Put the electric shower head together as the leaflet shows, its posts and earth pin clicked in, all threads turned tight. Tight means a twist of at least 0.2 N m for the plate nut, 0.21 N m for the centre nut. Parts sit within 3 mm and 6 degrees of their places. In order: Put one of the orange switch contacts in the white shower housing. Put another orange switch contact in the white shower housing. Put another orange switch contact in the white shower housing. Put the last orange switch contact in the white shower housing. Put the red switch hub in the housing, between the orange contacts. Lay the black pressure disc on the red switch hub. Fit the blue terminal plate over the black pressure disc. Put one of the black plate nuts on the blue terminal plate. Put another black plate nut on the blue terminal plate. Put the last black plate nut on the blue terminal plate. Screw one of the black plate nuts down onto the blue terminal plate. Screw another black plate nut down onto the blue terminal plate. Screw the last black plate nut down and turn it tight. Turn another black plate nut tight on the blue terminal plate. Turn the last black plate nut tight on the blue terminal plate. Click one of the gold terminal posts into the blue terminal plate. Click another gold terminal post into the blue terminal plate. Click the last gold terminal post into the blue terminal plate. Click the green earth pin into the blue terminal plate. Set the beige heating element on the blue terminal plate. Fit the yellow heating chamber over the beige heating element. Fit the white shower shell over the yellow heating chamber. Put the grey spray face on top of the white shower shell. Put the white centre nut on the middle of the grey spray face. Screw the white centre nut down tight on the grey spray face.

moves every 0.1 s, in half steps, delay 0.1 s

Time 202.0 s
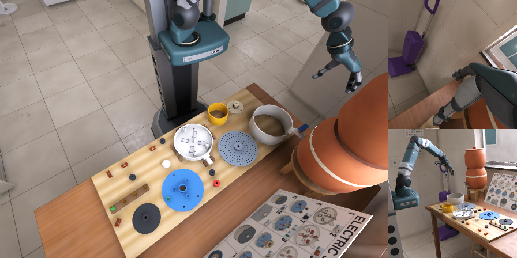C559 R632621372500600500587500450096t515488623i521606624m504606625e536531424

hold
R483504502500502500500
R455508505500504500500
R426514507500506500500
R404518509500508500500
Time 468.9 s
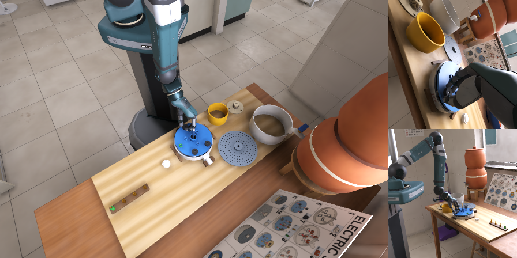C559 R496669353485597479580499440015t512529624i524560625m506560625e480529375

R493502496527550477500
R493502496525552474500t510530489i497486495
R492502497522554471500
R492502497519552471500
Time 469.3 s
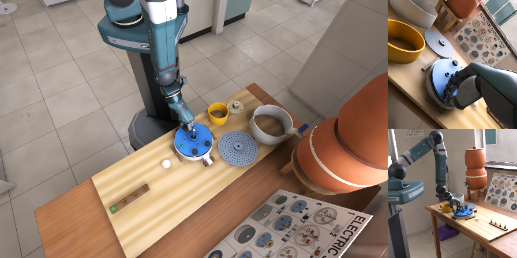C559 R496669353500600499554499416015t509530624i524559625m507561625e477529374

R490504498516552468500t512530488m498483492
R489504500515552466500
R489504500512550464500t516530489
R489504500508548462500
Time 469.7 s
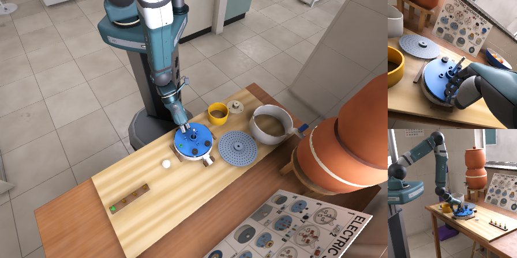C559 R495669353524597505522499402013t506532623i524560625m504561625e476531371

R490506501506538469500t518528489i497485493
R493506501505522485500
R496506501503508494500t520528489i497486494m501481491
Rt511527490i498491497m501484493
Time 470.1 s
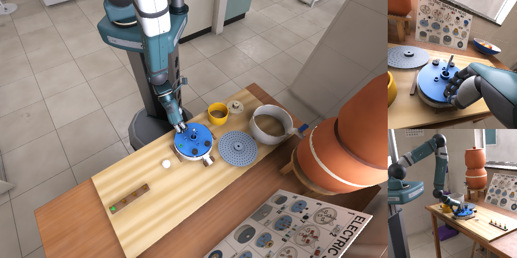C559 R495669353538592501506499400010t507533623i524556623m505561626e476534369

R499508499
hold
hold
Rt507513496i499495498m500491496
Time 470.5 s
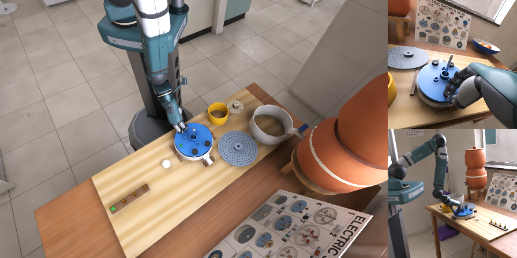C559 R495669353539592501505499400009t505534622i524556624m505561626e476535369

Rt501500500i500500499m501500500
R500508500t500498500i500502500m500502500
Rt500497500i500505501m500505500
Rt503491501i500512502m500511500
Rt508490501i500516502m500511499
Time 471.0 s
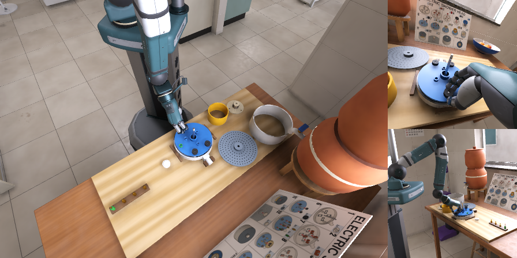C559 R495669353538592501505499400018t505529623i524558623m506566626e476535369

Rt508494502i501518503m501509500
Ri499513502m501505500
R501502499500488511500t503501500i499501500
R506502497496464531500t502501500i499496500
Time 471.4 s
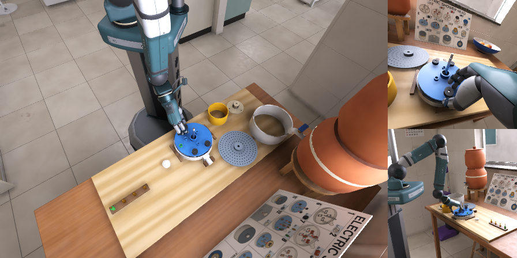C559 R495669353535594502509499400035t513523624i524575626m507571624e476534369

R511500497492446544500i500495500m500504502
R511500500488438545500
R510500502482436542500m500502502
R510500504478434541500
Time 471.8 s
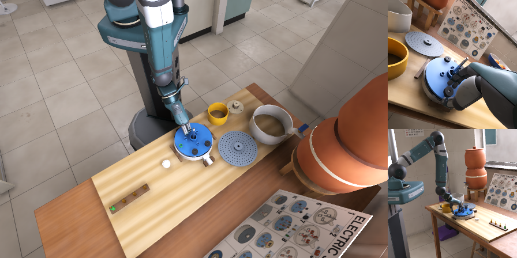C559 R495670352503600501549499413034t515523624i524570626m507574626e477529373

R507500507472432538500m500499501
R505500509467434535500m500497500
R504502510471448525500m500496499
hold
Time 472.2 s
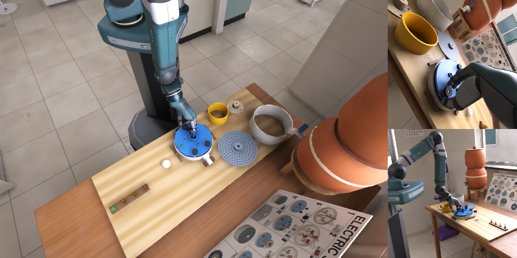C559 R495669353484596476582499443032t515523624i523570626m507572626e480530375

R500504503497494503500i501500500
hold
R500504500501500501500
hold
R499504501
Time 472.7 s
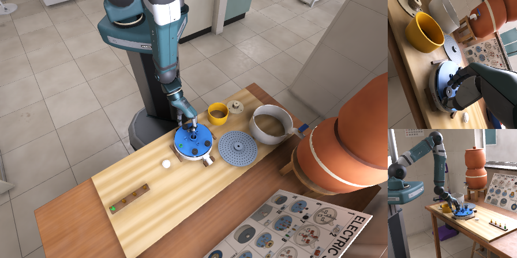C559 R496669353484595474584500446031t515523624i523570625m507570625e481530375

Rt501505500i501496500m500495500
hold
Rt500505500i500495500m500495500
Rt500499500i500495500m500495500
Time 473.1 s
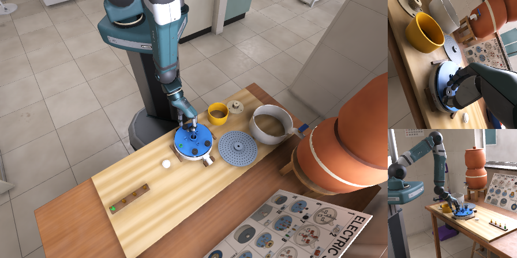C559 R496669353484595474584500446024t515527625i524567625m507565625e481530375

Rt500499500i500495500m500495500
Ri500494500m500495500
Ri500494500m500499500
Ri500494500
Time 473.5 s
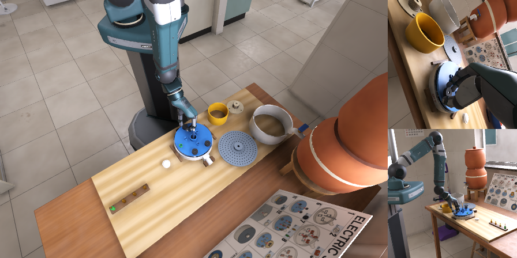C559 R496669353484595474584500446021t515525625i524563626m507562626e481530375

Ri500493499
Rt501507498i500496498m500496498
Rt502520495i499491497m499490496
Rt503529490i497486495m499486494
R494504500507510496500t503531488i497484494m499485493
